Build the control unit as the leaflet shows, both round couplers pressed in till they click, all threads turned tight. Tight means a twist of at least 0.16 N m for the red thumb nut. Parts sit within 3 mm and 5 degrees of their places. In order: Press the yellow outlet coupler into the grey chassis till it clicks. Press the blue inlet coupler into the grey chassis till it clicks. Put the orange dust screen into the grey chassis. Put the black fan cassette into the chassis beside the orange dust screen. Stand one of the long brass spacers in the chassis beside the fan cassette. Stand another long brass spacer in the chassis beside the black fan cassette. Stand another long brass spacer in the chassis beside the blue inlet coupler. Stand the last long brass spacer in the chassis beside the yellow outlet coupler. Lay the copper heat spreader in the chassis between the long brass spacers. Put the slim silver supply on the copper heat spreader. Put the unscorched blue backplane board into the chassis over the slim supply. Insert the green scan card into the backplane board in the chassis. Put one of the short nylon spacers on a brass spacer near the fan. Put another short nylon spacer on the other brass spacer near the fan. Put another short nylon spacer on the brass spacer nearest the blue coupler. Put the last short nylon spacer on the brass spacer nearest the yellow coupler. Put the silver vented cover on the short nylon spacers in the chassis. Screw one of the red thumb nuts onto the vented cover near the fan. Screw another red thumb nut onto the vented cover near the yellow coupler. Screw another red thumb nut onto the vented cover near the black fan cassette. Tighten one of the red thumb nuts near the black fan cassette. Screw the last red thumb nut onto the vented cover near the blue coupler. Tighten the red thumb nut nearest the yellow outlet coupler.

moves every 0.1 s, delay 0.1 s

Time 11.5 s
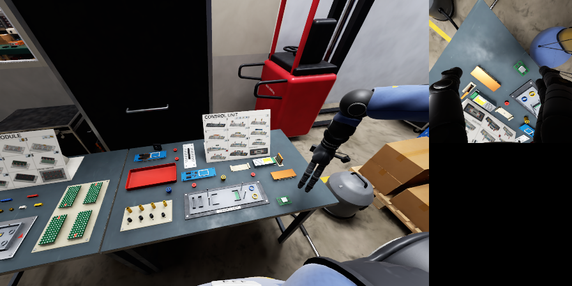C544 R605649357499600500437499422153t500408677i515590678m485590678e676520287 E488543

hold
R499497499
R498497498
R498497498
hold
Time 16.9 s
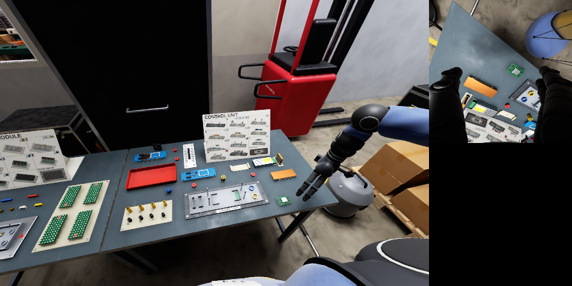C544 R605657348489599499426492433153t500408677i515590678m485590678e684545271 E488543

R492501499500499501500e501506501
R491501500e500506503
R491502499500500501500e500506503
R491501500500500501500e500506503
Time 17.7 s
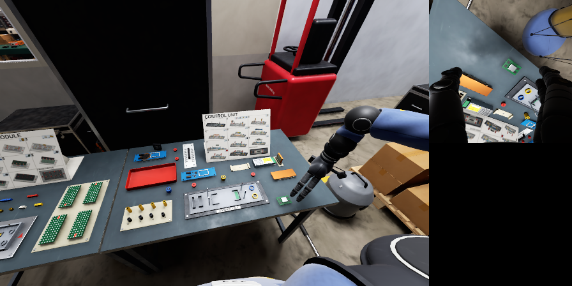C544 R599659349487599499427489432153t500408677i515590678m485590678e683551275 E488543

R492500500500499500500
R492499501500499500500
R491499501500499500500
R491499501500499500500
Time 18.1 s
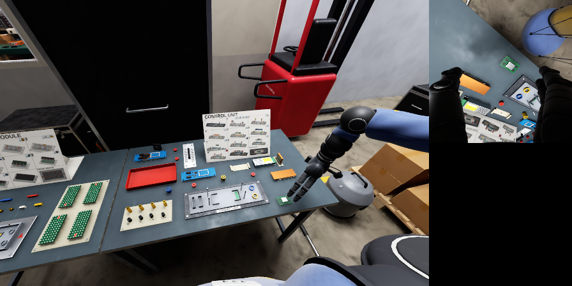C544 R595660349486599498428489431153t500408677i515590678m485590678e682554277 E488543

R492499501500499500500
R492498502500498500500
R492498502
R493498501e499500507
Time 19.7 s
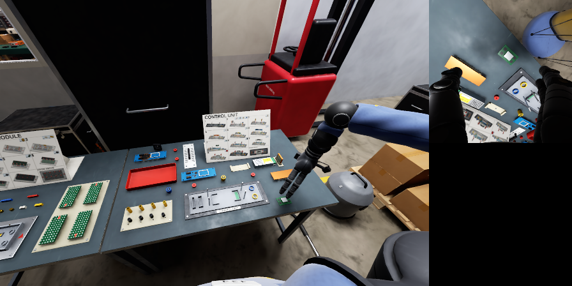C544 R587658354489599498433491426153t500408677i515590678m485590678e679558290 E488543

R497496502e499492506
R498496502501499499500
R498495502501499498500
R498495501
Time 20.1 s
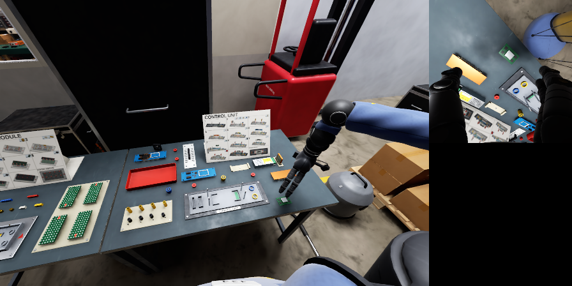C544 R586657355491600498434493425153t500408677i515590678m485590678e678557292 E488543

R498496501500499499500
R499496502500499499500
R499495501500499498500
R499495501
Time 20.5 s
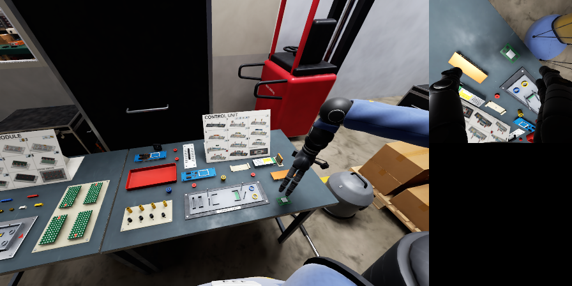C544 R586656356493600498435494424153t500408677i515590678m485590678e677556295 E488543

R499495501501499498500
R500496501
R500496501
R500496500500500499500
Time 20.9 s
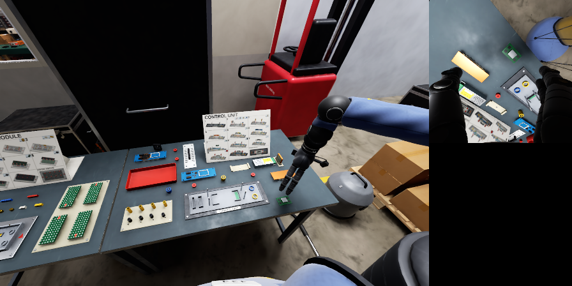C544 R586655357495600499436496423153t500408677i515590678m485590678e676556296 E488543

R499496500
R499496500501499499500
R500496500501499498500
R500496500
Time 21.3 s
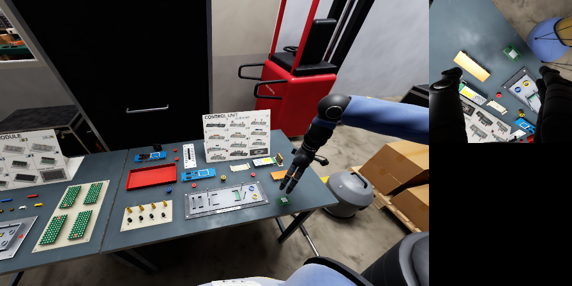C544 R586654358496600499436497423153t500408677i515590678m485590678e676556297 E488543

hold
R500497500
R500497500500500499500
R500497500
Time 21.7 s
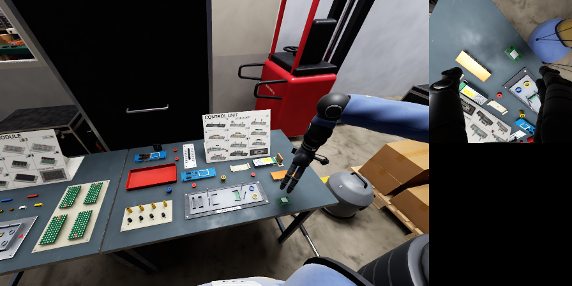C544 R587653359498600500437498423153t500408677i515590678m485590678e675554298 E488543

hold
R500498499
R500497499
Re500485500
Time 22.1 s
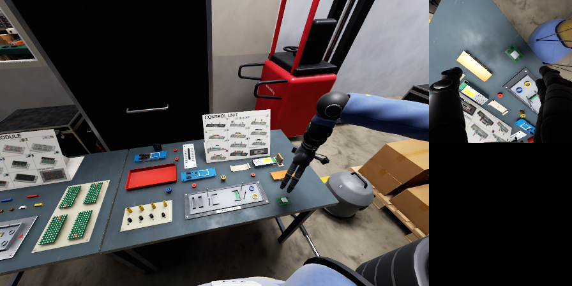C544 R587652359498600500437499423153t500408677i515590678m485590678e675553299 E488543

Re499486500
R499499499500499499500
Re499483500
Re499473500
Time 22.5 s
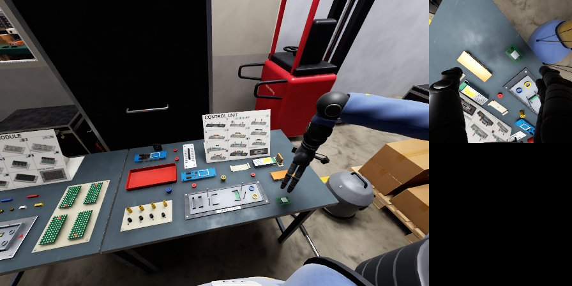C544 R587652359499600499437499422153t500408677i515590678m485590678e675553299 E488543

hold
hold
R497495499t500507500i500493500m500493500
R493498500t500512500i500488500m500488500
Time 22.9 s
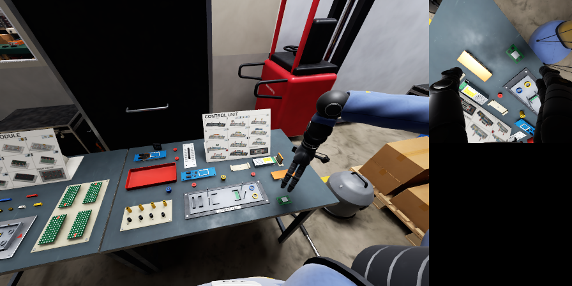C544 R587651359499600500437499422153t500409677i515590678m485590678e674546300 E488543

R486501502t500511500i500489500m500489500
R479501504500499500500t500509499i500490499m500490499
R472502505t500507500i500489500m500489500
R466502507500498500500t500506500i500489500m500489500
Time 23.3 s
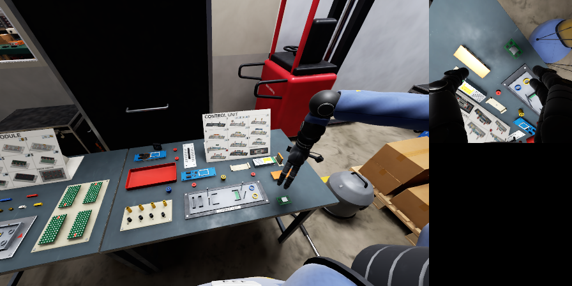C544 R581652361499600499438499422129t500423677i515574678m485574678e671543306 E488543

R462503508500498500500t500506500i500488500m500488500
R460504508500498501500t500507500i500489500m500489500e476493535
R460504508500498501500t500507500i500489500m500489500e475493534
R460503508500498501500t500508500i500488500m500488500e472495534
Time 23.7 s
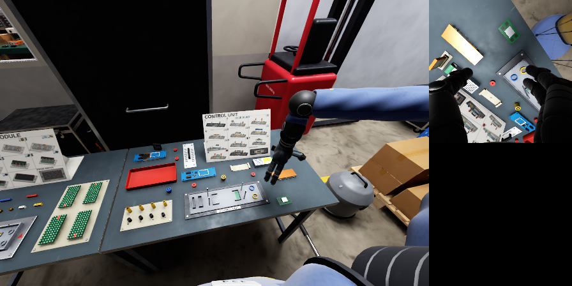C544 R566655365499600499440499420107t500431677i515560678m485560678e662541322 E488543

R459504507500497500500t500509500i500488500m500488500e470498535
R459503508t500509500i500488500m500488500e470498533
R459504508500498501500t500509500i500488500m500488500e471499530
R459503508499498501500t500509500i500488500m500488500
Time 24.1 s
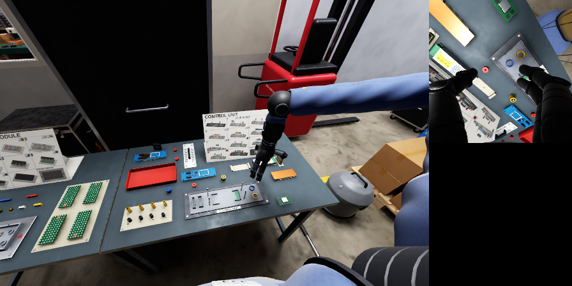C544 R549656369499600499443499418082t500442677i515546678m485546678e649537338 E488543

R459503508499498501500t500509500i500488500m500488500
R459504509500498501500t500511500i500488500m500488500
R460504508500497501500t500512500i500494500m500494500
R460504508t500512500i500495500m500495500e465500524
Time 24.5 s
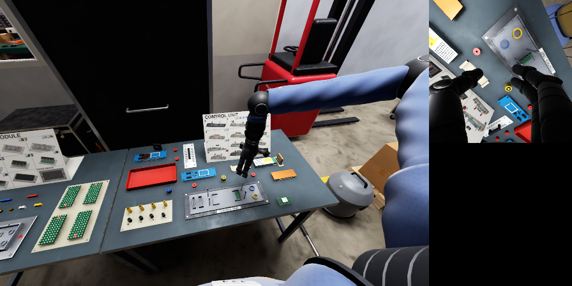C544 R530660374499600497446497416052t500456677i515530678m485530678e631539354 E488543

R461504508500498500500t500513500
R463506508501498500500t500503499i500497499m500497499
R467510506500498501500t500510497i500491498m500491498
R473514505t500503500i500498500m500498500
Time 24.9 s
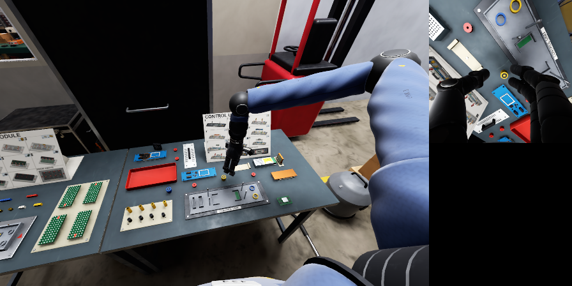C544 R517662377499600497448497415040t500465677i515527678m485527678e619538362 E488543

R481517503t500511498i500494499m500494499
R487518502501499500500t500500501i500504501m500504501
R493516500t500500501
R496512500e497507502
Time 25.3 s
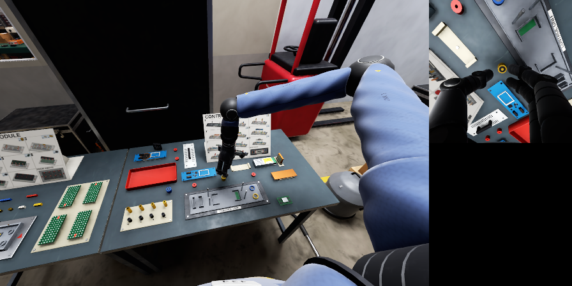C544 R509670379499600496449496414031t500472676i515526678m485526678e610544368 E488543

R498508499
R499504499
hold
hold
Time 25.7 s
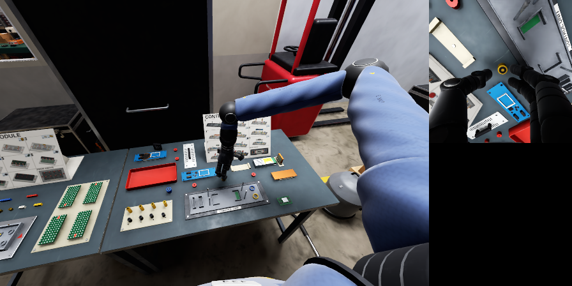C544 R509673379498600497449496414034t500471677i515527678m485527678e609545368 E488543

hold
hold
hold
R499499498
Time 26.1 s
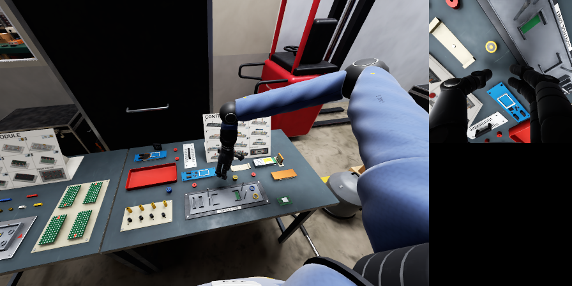C544 R509673379498600497449497414034t500471677i515527678m485527678e609545368 E488543

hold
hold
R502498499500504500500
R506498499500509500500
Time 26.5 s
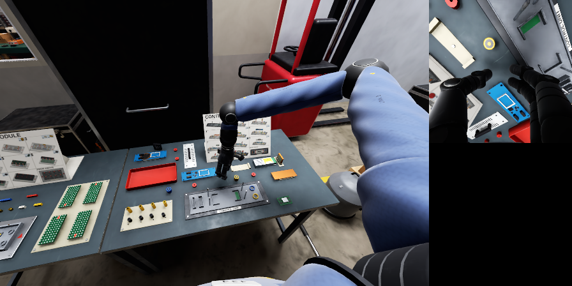C544 R509673379498600497449496414034t500471677i515527678m485527678e609545368 E488543

R513497498500517500500
R519497497500525500500
R522496497500530500500e527502486
R522497498500531500500
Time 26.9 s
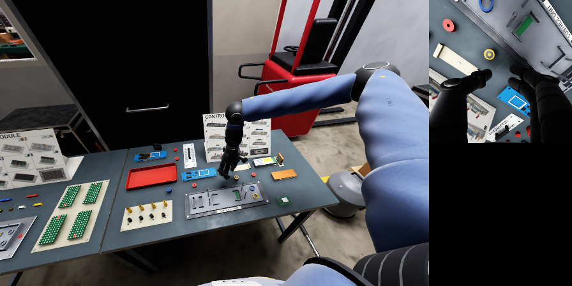C544 R516673378497600497427496432034t500471677i515527678m485527678e615547365 E488543

R518498498501526500500
R515500498500521500500
R510502498500514500500
R505504498500508500500
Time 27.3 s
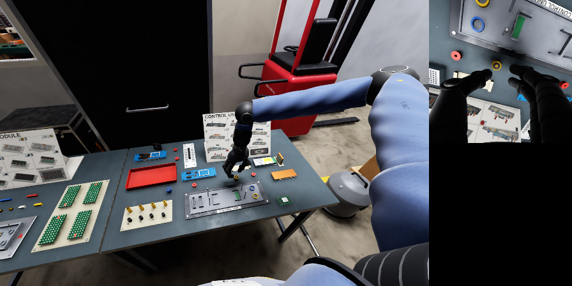C544 R523672378496600499407496462034t500471677i515527678m485527678e624548360 E488543

hold
R500500499
hold
hold
R502503499
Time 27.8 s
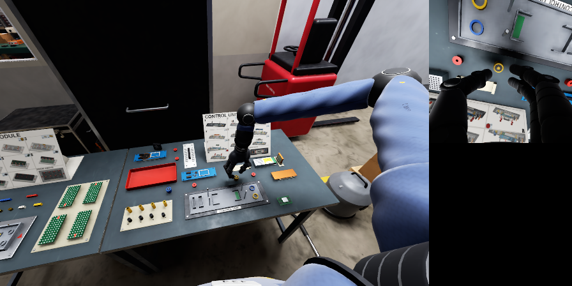C544 R524674378496600499406496466034t500471677i515527678m485527678e626549359 E488543

R504508500
R504513500
R503515499
R501515498e500507500
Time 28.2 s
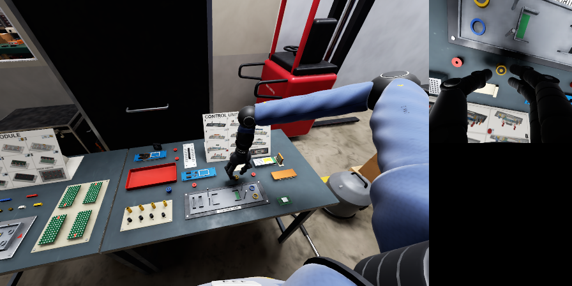C544 R526678378496600499406496466034t500471677i515527678m485527678e626551358 E488543

R500513498
R499509500
R500508499
hold
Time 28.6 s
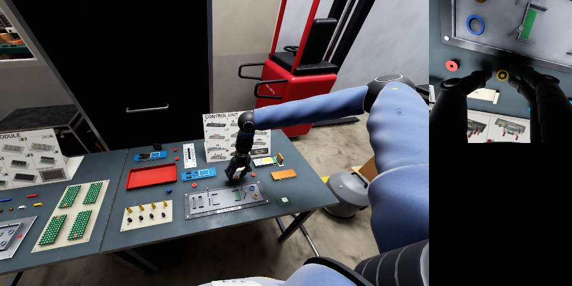C544 R526684378496600499406496466034t500471677i515527678m485527678e626554359 E488543

R499500498
hold
Rt500505500i500495500m500495500
hold
Rt500505500i500495500m500495500
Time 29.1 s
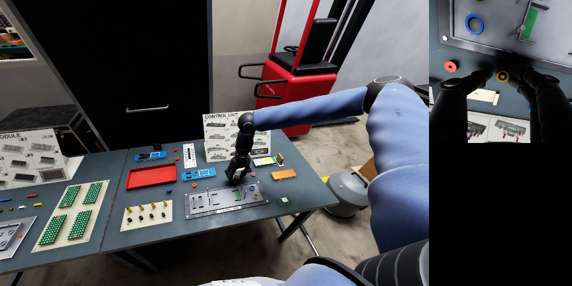C544 R526684378496600499406496466029t500474677i515525678m485525678e626554359 E488543

Rt500505500i500495500m500495500
Rt500505500i500495500m500495500
Rt500505500i500495500m500495500
Rt500501500i500499500m500495500
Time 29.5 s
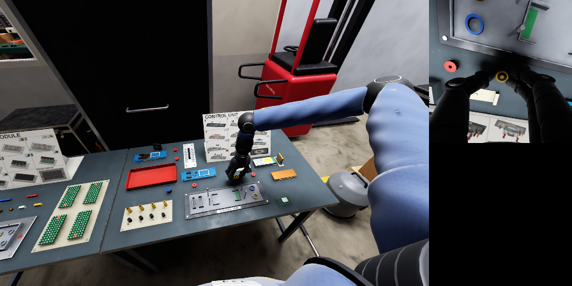C544 R526684378496600499406496466018t500479677i515520678m485519678e626555359 E488543

Rt500502499i500498499m500499499
Rt500511496i500491497m500493497
Rt500520491i500485494m500486494
Rt500519492
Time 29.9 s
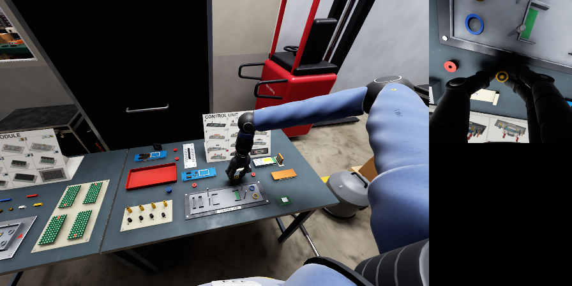C544 R526684378496600499406496466016t500480677i515519678m485518678e626554359 E488543

Ri500486495m500486495
hold
hold
R499491499
R499481499
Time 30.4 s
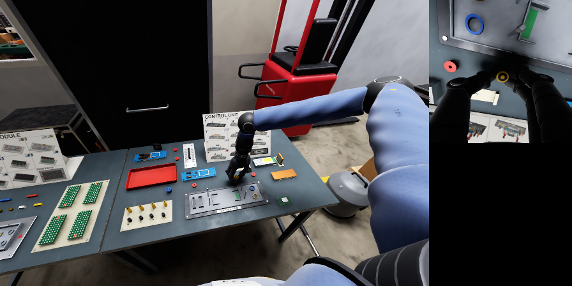C544 R526684378496600499406496466013t500482676i515518678m485517678e626555359 E488543

R500464498
R503452494500497500500e511473492
R512450482500488500500t500518492i500485494m500485494
R524457469500478499500t500521491i500483493m500483493
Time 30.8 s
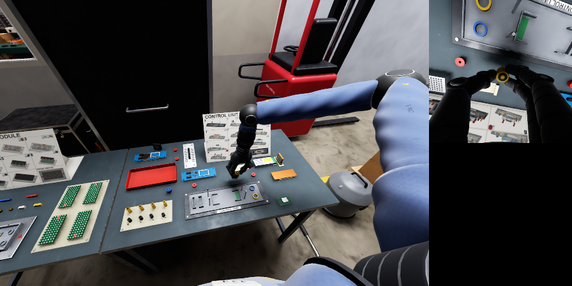C544 R527672377496600499406496465013t500482676i515518678m485517678e628547356 E488543

R534475459499471499500t500523489i500481492m500481492
R537494455499467499500t500524489i500480492m500480492
R535513457499468499500e534507472
R529524463499473499500
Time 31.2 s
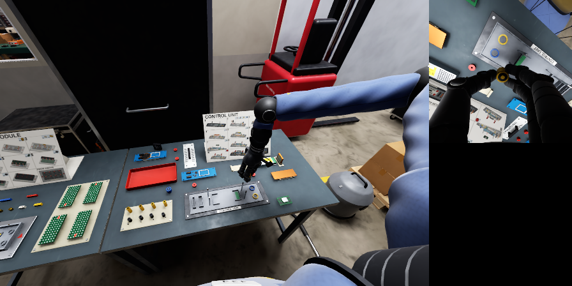C544 R539661362497600498426497432013t500482676i515518678m485517678e642542346 E488543

R518529476499482499500
R509529487500490500500
R503522494500496500500t500522490i500482493m500482493
R501514496i500481492
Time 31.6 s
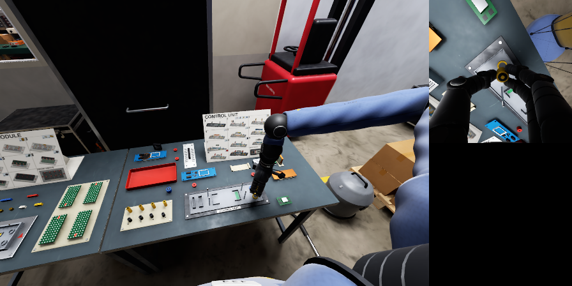C544 R547672352498600497449496414013t500482676i515518678m485517678e648548340 E488543

R500505498t500524489i500480492m500481492
Rt500519492i500484494m500484494
R499499499t500516493i500486495m500486495
hold
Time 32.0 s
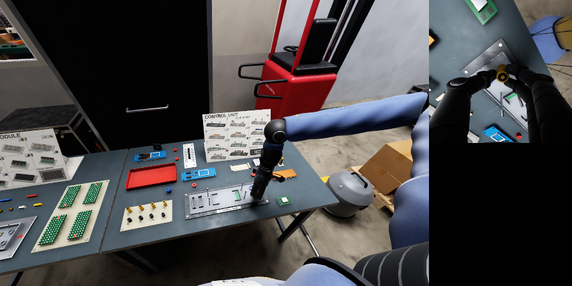C544 R548676351498600497449496414013t500482676i515518678m485517678e648551340 E488543

hold
hold
R498502499
R496505499
R496506499
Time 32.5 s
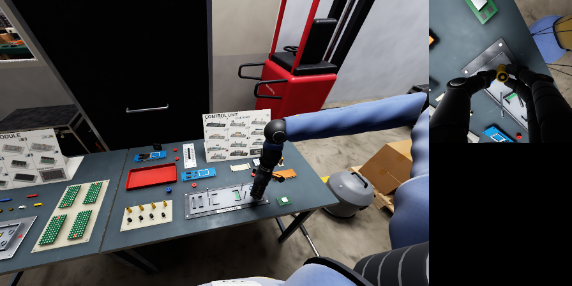C544 R548677351498600497449496414013t500482676i515518678m485517678e648551340 E488543

R498506499
R499506499
R499505498
R500504498t500518492i500485494m500485494e502502498
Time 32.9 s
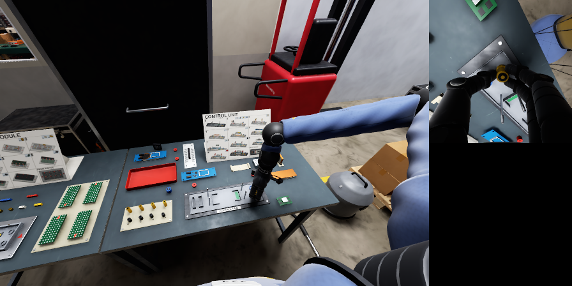C544 R547680351498600497449496414013t500482676i515518678m485517678e647553341 E488543

R500503499t500517493i500486495m500486495e501501498
R499503499e502500499
R499505499t500519492i500484494m500484494
R499506499t500521490i500482493m500482493
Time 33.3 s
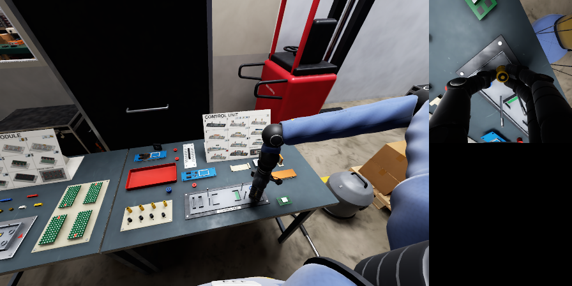C544 R547682351498600497449496414013t500482676i515518678m485517678e646553342 E488543

R500506499t500524489i500480492m500480492
R500506499m500481492
hold
hold
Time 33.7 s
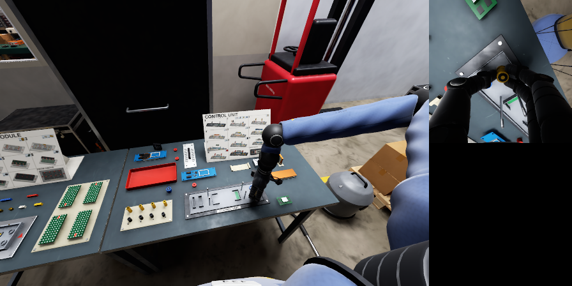C544 R547682352498600497449496414012t500483676i515518677m485517677e647553342 E488543

R500502499
R500499499
R499497499
R499495499
R499494499
hold
